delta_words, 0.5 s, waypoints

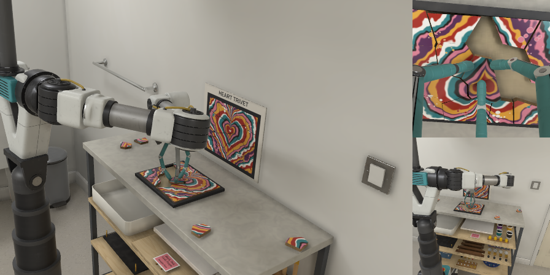R -72 758 1420, 0 100 0, -19 0 98, 30, tips 0 -20 199, 19 11 200, -18 11 200. Base. Camera 792, 2 38 92, 100 -6 0

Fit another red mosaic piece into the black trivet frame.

R right 3 down 3 tipaway 0 close 15t500507497i490493496m510493496 B500500500
